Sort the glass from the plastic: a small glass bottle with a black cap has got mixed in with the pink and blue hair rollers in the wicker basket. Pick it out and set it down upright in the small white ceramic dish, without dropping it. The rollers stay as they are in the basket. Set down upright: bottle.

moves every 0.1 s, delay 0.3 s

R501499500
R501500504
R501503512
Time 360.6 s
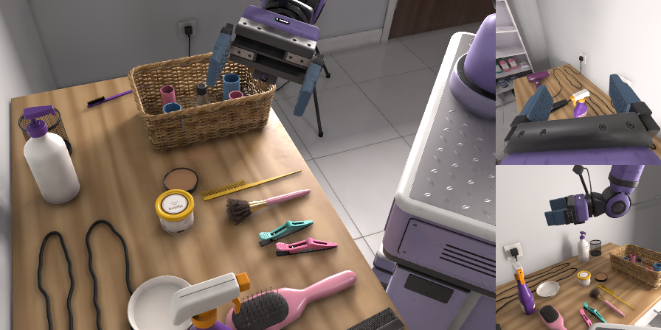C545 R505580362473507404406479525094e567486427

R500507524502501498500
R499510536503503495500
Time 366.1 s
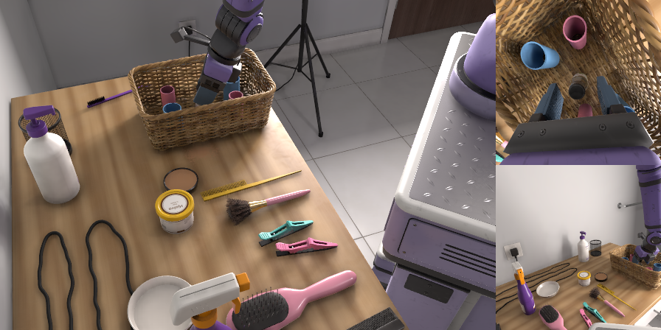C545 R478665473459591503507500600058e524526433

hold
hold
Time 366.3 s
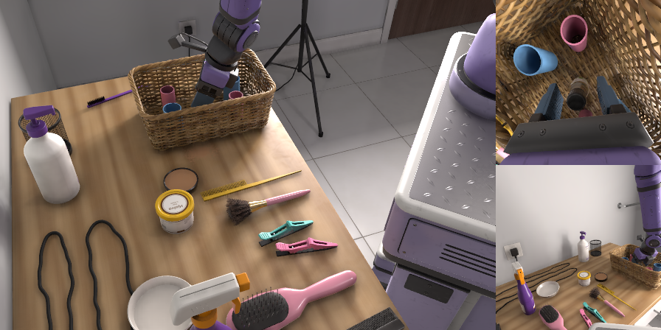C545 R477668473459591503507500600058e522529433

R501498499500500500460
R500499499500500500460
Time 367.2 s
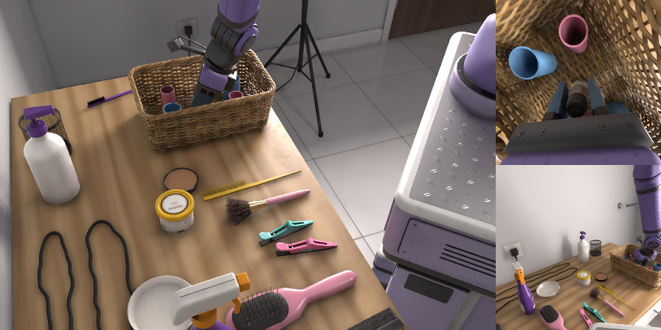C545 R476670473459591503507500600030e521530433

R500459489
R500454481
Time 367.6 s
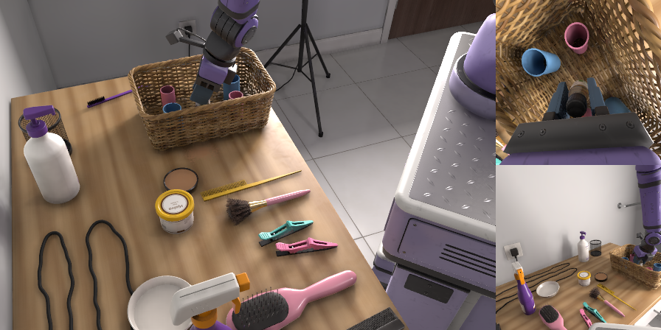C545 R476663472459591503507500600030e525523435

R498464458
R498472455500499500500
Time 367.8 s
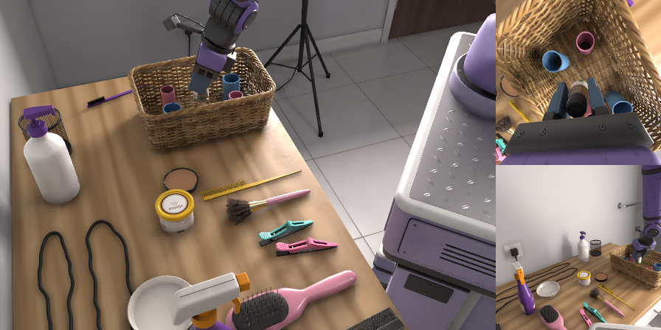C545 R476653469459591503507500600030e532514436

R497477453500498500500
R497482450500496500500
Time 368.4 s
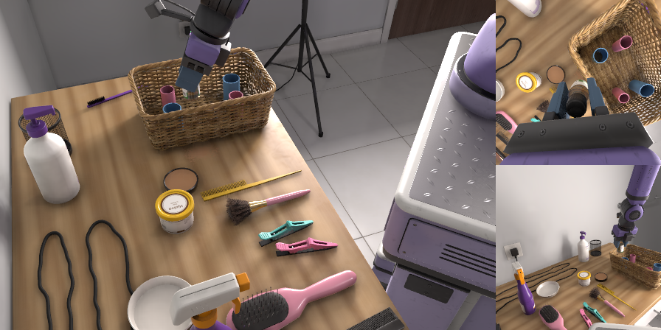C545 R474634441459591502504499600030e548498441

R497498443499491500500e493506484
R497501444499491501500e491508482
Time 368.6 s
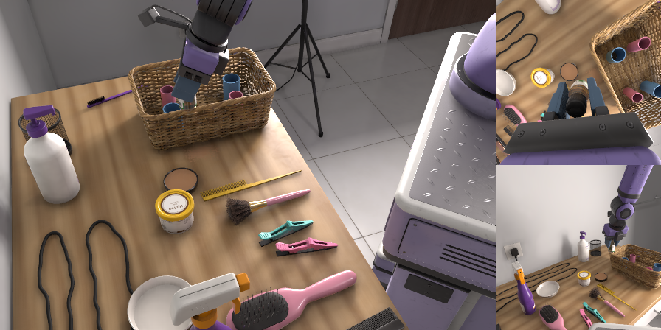C545 R473631429458591499498500600030e549498442

R497503444500491501500e489510481
R497505445500491501500e488512479
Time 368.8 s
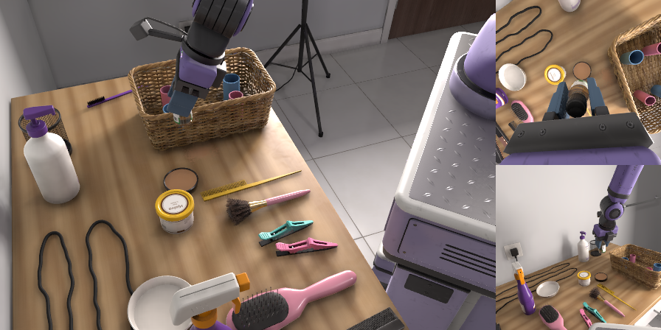C545 R472630417458591497492500600030e548498439

R497508444500490500500e486515478
R497511446500491500500e485517477
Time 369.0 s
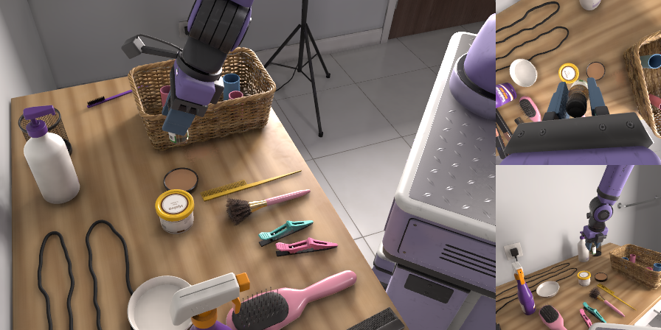C545 R472631405458591494485500599030e546500435

R497513446499491501500e484519476
R497516448499492501500
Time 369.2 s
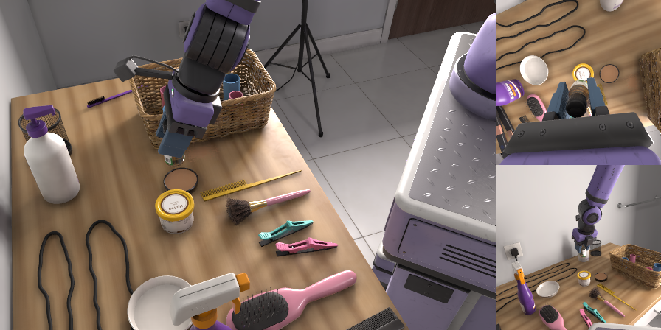C545 R471632393458591491478500598030e543503431

R498520449500493501500
R498525451500495500500
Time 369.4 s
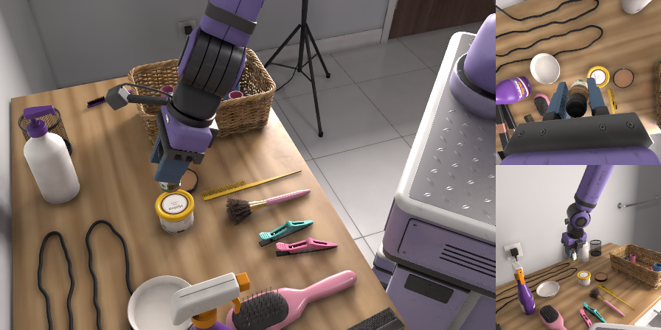C545 R470635381459591488472500596030e540506426

R498529454500497500500
R498531465
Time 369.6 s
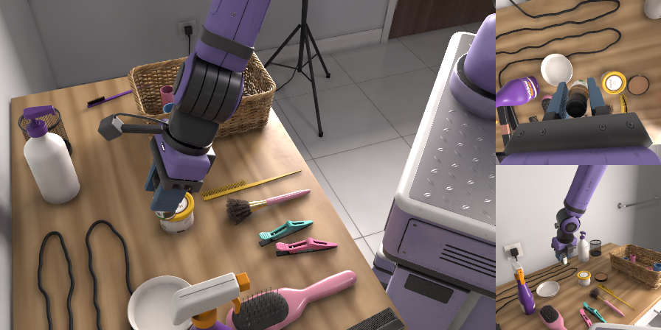C545 R469638369460590485466500594030e537511420

R499531474
R500526486
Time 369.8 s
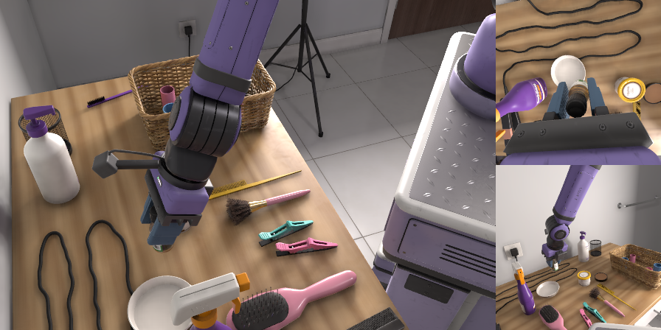C545 R469646356461590484462500592030e531521410

R501519494
R501509499
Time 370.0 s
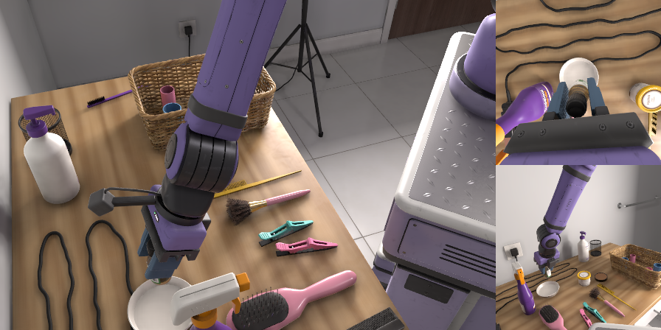C545 R468653349461590484461500592030e529527404

R501503500
R501499500
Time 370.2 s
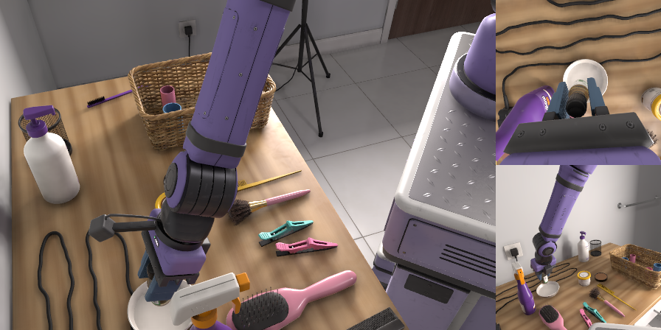C545 R468658346461590483461500592030e529529402

hold
hold
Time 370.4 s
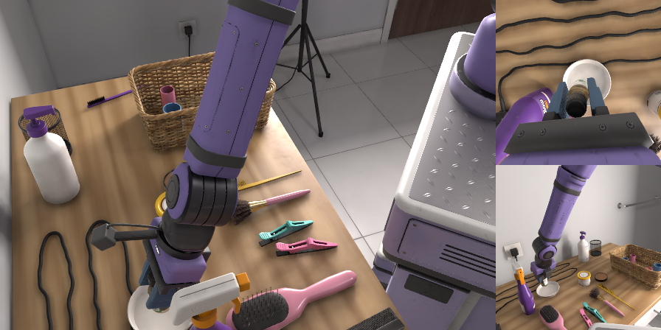C545 R468660346460590483461500592030e529531400

R501502502
R500508504
R499514505
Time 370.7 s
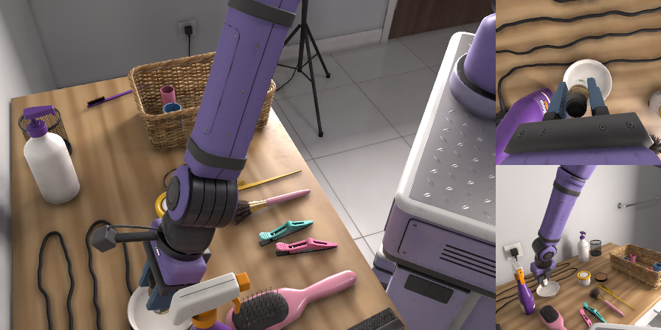C545 R468661346460590483461500592030e529531400

R499517506
R499515505
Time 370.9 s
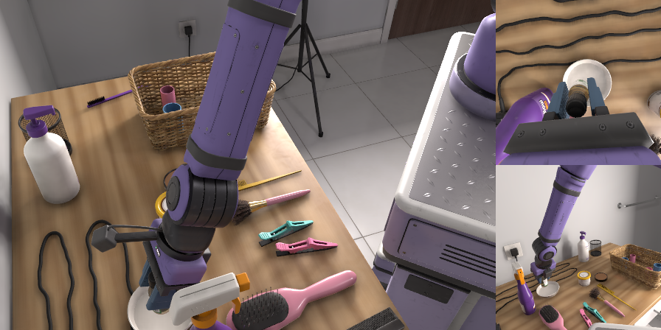C545 R468661346460590483461500592030e529531399

R500510503e500507492
R501507502
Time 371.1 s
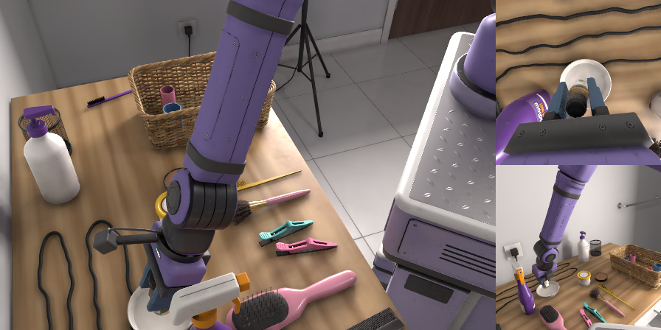C545 R468664347460590483461500592030e528533398

R501505500
R500503501
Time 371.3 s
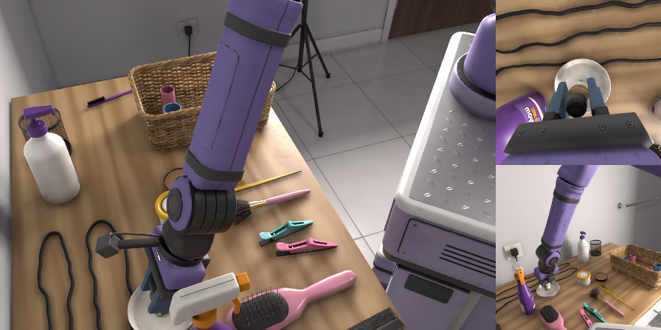C545 R467669348460590483461500592030e527536396

hold
hold
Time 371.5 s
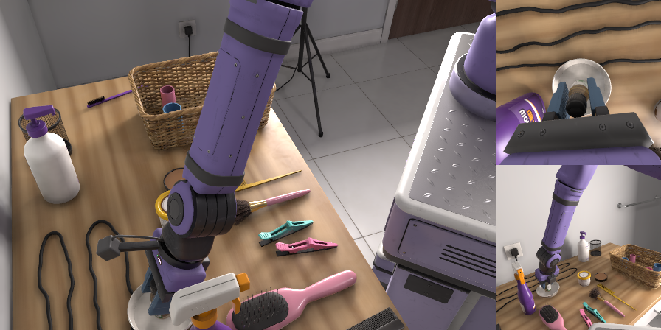C545 R467670349460590483461500592030e527536395

R501501501500500500527
hold
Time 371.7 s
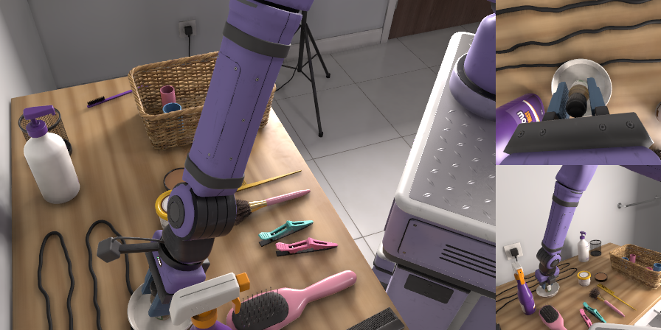C545 R467670349460590483461500592030e527537395

hold
R501498500
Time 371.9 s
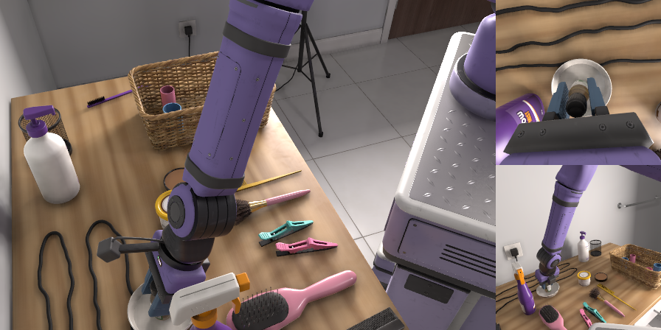C545 R467670349460590483461500592030e527537395

R502495500
R505489502
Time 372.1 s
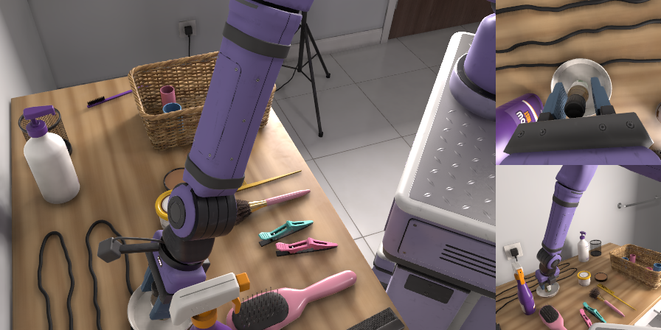C545 R467671349460590483461500592051e527537395

R509480503500500500514
R513467505
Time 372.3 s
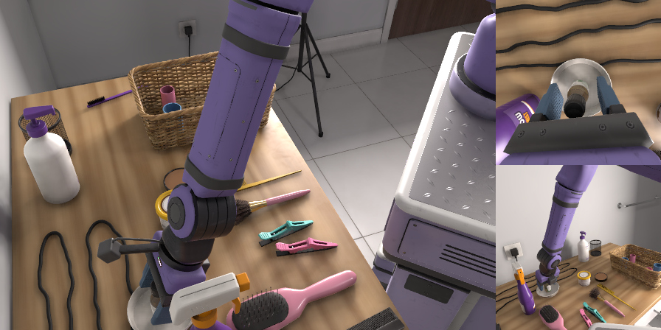C545 R467671349460590483461500592057e527537395

R516458506500500500522
R518454507
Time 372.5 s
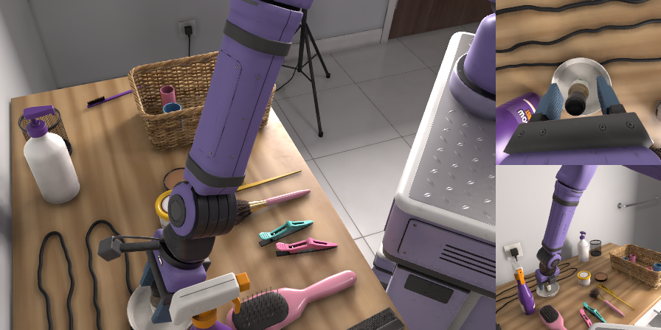C545 R468669349460590483461500592057e528536395

R518455507
R515459506
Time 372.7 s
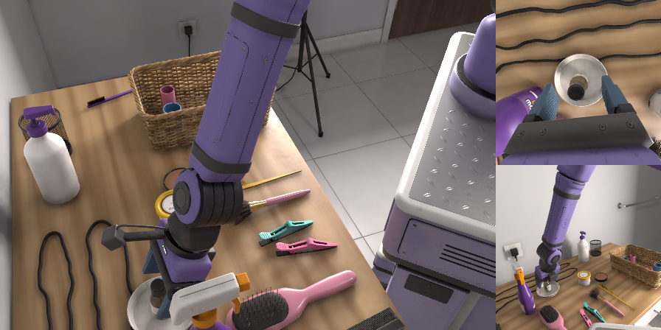C545 R470663350460590483461500592071e530530397

R513465505
R510474504
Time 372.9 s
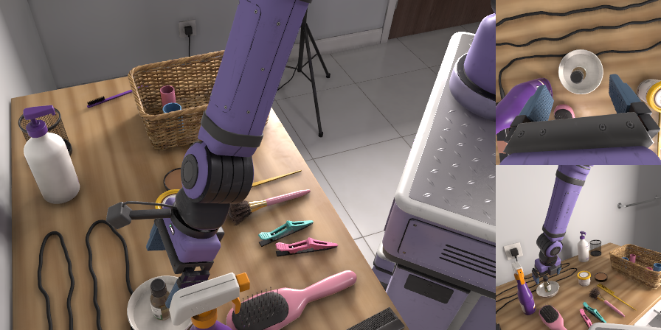C545 R474653351460590483461500592093e535521401

R506484502
R503493501
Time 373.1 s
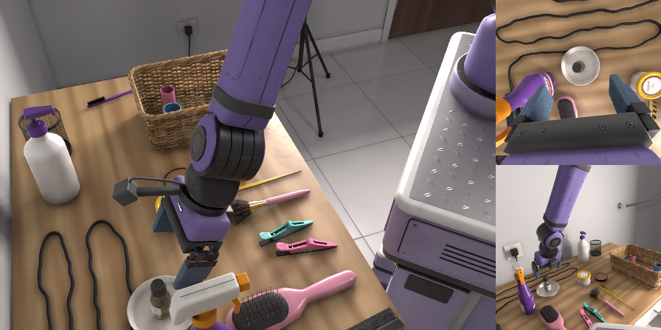C545 R477644353460590483461500592093e538514406

hold
hold
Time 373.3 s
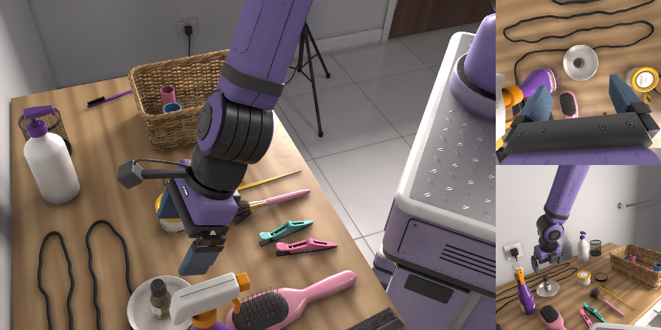C545 R479638354460590483461500592093e541510409

hold
hold
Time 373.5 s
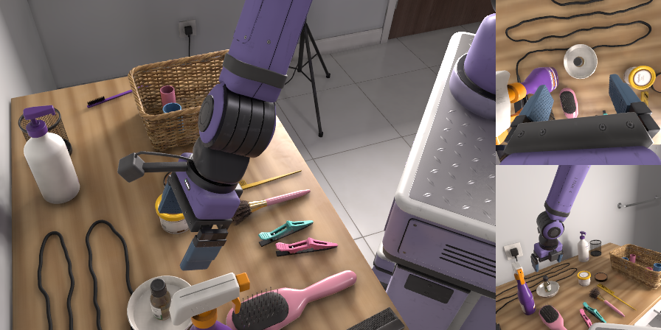C545 R479636354460590483461500592093e541509410

hold
hold
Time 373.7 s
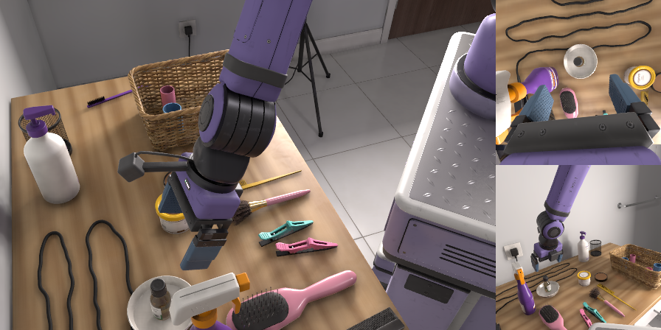C545 R479637354460590483461500592093e541509410

hold
hold
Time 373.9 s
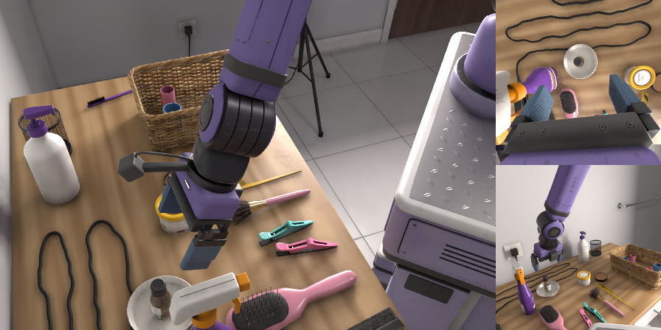C545 R479637354460590483461500592093e541509410

hold
hold
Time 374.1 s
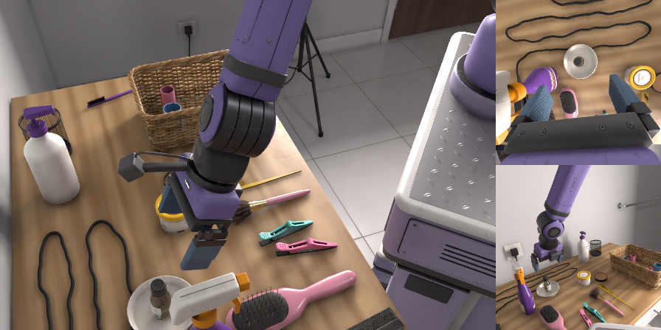C545 R479637354460590483461500592093e541509410

hold
hold
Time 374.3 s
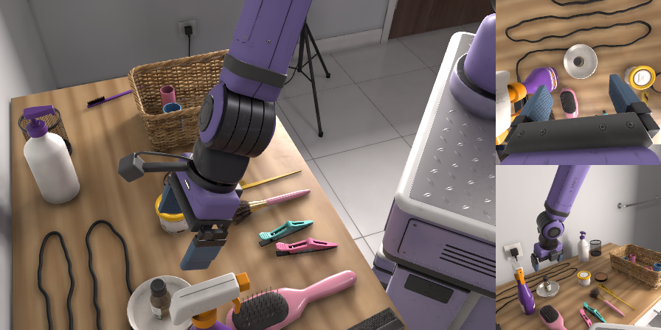C545 R479637354460590483461500592093e541509410

done
